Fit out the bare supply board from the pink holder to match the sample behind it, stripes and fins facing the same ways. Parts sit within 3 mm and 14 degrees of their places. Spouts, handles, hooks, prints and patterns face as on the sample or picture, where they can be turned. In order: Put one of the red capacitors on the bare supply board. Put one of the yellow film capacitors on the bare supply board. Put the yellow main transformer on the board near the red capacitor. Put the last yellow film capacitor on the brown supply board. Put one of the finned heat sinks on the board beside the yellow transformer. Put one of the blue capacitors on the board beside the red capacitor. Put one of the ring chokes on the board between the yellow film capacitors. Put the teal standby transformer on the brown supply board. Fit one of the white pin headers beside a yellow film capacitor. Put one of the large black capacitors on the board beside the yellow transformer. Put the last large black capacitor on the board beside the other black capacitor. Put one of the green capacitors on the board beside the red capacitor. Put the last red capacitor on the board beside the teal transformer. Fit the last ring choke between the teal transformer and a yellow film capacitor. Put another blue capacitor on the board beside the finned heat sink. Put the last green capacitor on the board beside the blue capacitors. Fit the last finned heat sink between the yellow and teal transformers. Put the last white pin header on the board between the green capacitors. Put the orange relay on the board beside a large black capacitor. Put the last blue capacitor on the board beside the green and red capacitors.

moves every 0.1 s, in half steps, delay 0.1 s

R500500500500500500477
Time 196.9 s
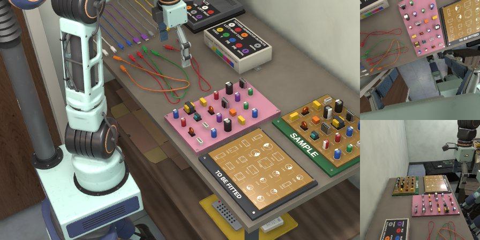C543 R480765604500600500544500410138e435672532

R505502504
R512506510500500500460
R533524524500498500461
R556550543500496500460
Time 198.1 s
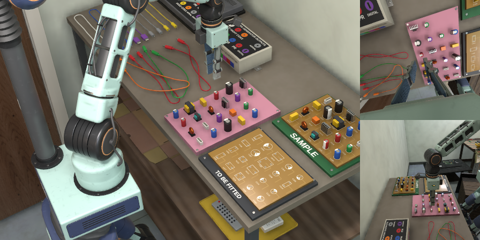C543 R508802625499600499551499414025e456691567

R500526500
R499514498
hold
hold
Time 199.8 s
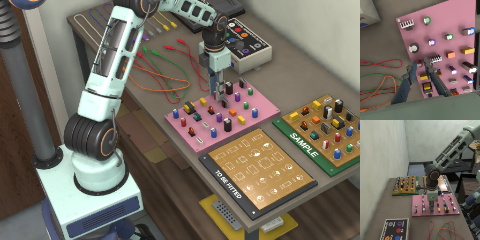C543 R510821623500600500551500414025e461698573

R500500500500500500485
hold
hold
hold
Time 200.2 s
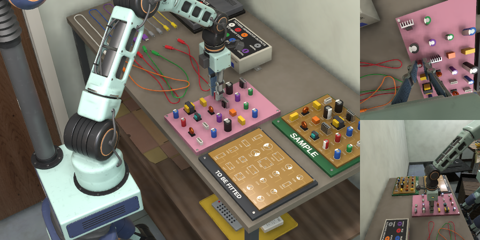C543 R510822623500600500551500414016e461698573

hold
R500500500500500500494
R500500500500500500504
hold
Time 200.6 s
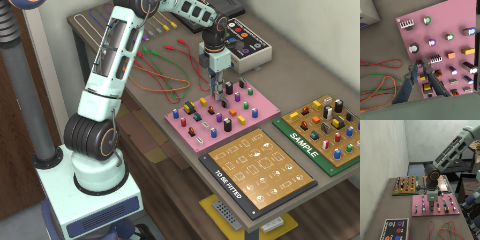C543 R510822623500600500551500414015e461698573

hold
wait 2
R500486500
R501472497
R505456484
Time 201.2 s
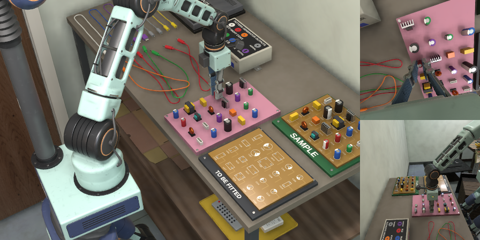C543 R510820623500600500551500414015e461698573

R513450464
R522456430
R533474402
R539488380500498500500e505468445
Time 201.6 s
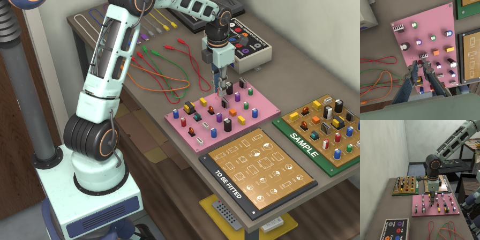C543 R513811612500600500551500414015e460691566

R540496373
R542500368
R544500367
R544500371
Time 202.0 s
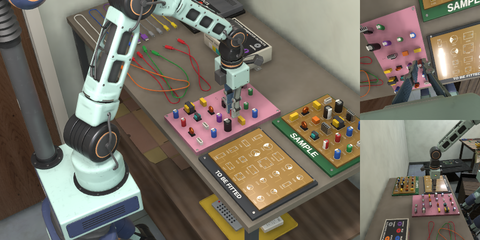C543 R522810585500600501552501414015e462685553

R544500367
R543502370
R542500372
R542500372499498498500
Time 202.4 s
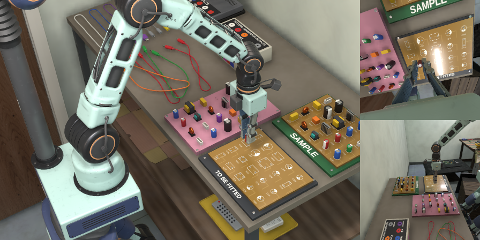C543 R531810557500600501552500414015e466682542

R539500379
R532504405
R521508437
R510516468
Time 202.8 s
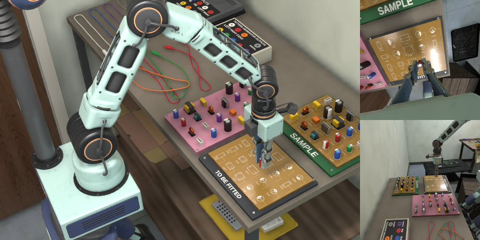C543 R538810533501600501552501415015e471683533

R503522489
R500526500
R501522502
R500514500
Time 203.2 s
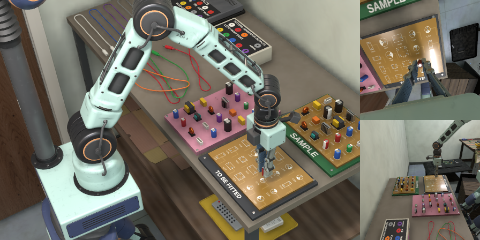C543 R539815531501600500552500415015e475685533

R500506500
hold
hold
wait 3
R496506502500502500500
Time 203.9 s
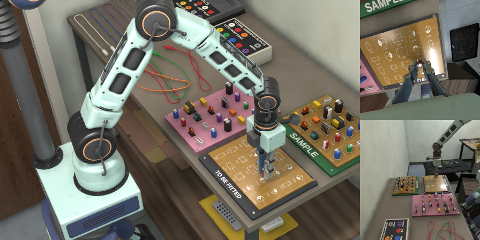C543 R539816531501600500552500415015e476685533

R494510501
R496512500500502500500
R498512501e506506511
R500512500
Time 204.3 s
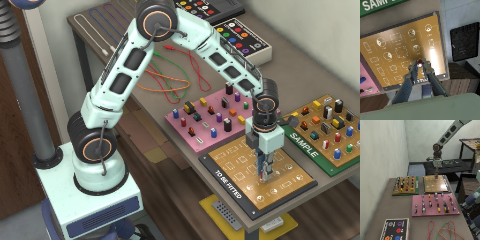C543 R539818531501600500551500414015e476686533

R500510500
R500510500
R500512500
R500514500
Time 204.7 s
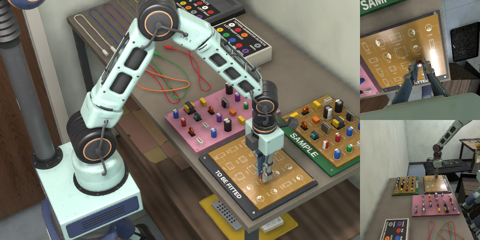C543 R539819531501600500551500414015e477687534

hold
hold
R500506500
R500498500
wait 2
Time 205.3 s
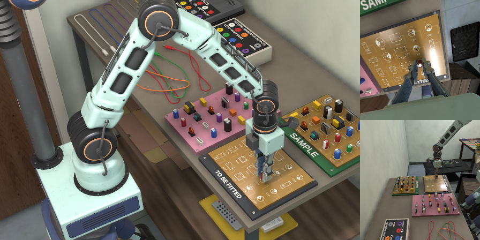C543 R539819531501600500551500414015e477686534

R500504500
R500508500
R500510500
R500508500
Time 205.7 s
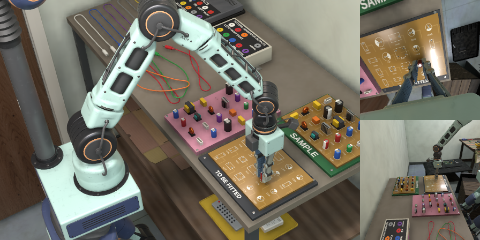C543 R539820531501600500551500414015e477687534

R500506500
hold
hold
R500502500500500500510
R500500500500500500508
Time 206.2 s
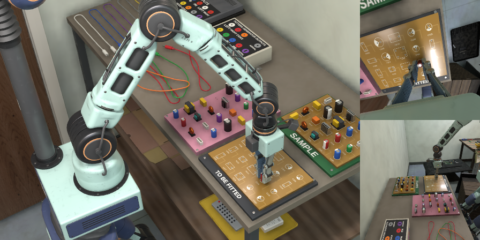C543 R539821531501600500551500414015e478687534

hold
hold
hold
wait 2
R500490500
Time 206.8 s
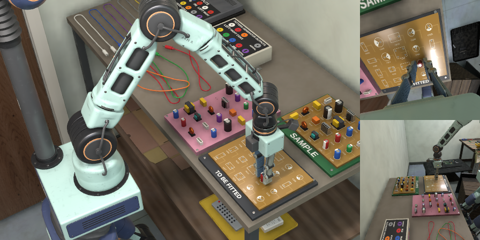C543 R539821531501600500551500414023e478687534

R500476500
R500464500
R499462503500498500500
R492474515498492501500
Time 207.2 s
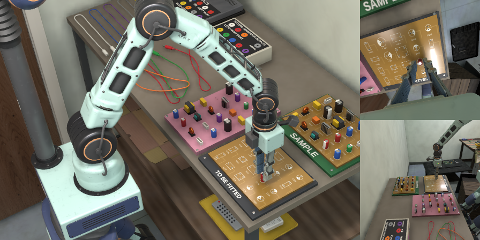C543 R539816531501600500551500414023e475685534

R484486535498482501500
R470496568501466502500
R457498595500450500500
R447498615500440500500
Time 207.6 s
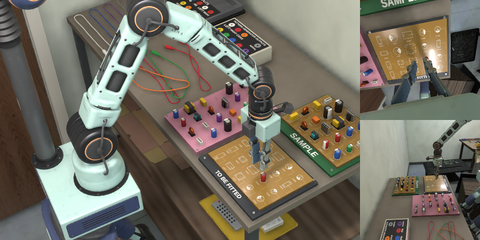C543 R535812539500600500563500422023e471683535

R439500626500434500500
R440500628500432500500
R441500625500434500500
R441500625501434502500
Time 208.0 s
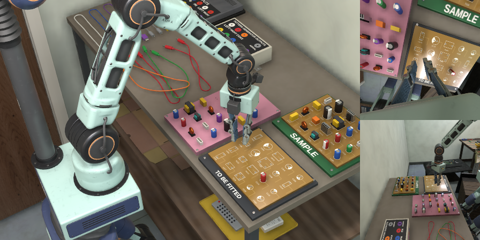C543 R523812565501600500591499460023e464681540

R439500626501434502500
R441500625501432502500
R442500622500434500500
R444502619502438499500
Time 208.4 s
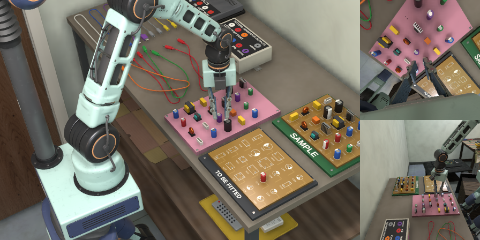C543 R510812592500600499600500509023e463683549

R450504607503444501500e497520547
R465510577503460501500e500520538
R478516545502476499500
R491518518502490499500
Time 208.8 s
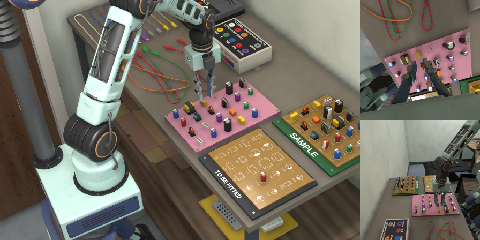C543 R500813614501600499588500548023e462688558

R498516505
R500512500501500502500
R500508500
R502502499
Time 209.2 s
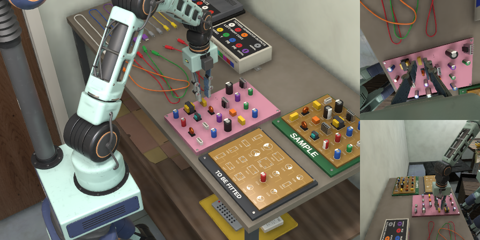C543 R499817617501600500585500552023e463690561

hold
hold
hold
R500514500
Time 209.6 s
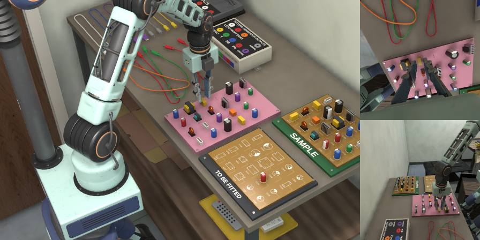C543 R499817617500600500586500552023e463690561

R498526501
R497526499
R500518500
hold
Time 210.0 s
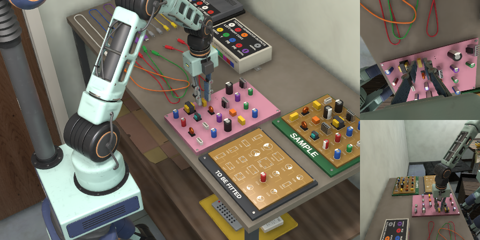C543 R499821617500600500586500552023e464691562

hold
R499500498500500500485
hold
R500502500
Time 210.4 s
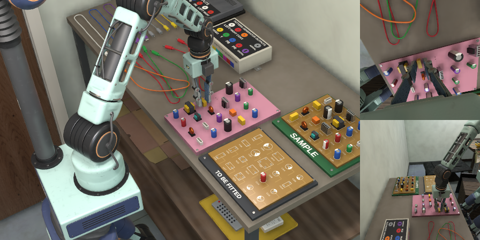C543 R499822617500600500586500552021e465692563

hold
hold
R501500502500500500496
hold
hold
